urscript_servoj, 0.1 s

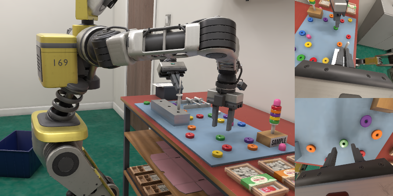R joints 108 55 -122 104 96 -70 24, 435 -276 62, 0 0 -100, 36 -93 0, 44. L joints 80 34 -84 109 103 -46 -27, 388 -62 152, -5 -77 -64, -100 7 0, 4. Torso joints 365. Base. Camera -208 -993 386, 43 87 -25, 90 -43 4
servoj([1.8777, 0.9546, -2.1344, 1.8145, 1.6747, -1.2304, 0.4255]) # right
rq_move(154) # right
servoj([1.3951, 0.5872, -1.4736, 1.9037, 1.7907, -0.8028, -0.4741]) # left
rq_move(245) # left
set_torso([0.365])
set_base([0.000, 0.000, 0.0000])

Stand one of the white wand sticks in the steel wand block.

servoj([1.8798, 0.9557, -2.1335, 1.8155, 1.6761, -1.2326, 0.4252]) # right
servoj([1.4006, 0.5781, -1.4938, 1.9037, 1.7886, -0.7876, -0.4624]) # left
rq_move(254) # left
set_base([0.000, 0.000, -0.0002])
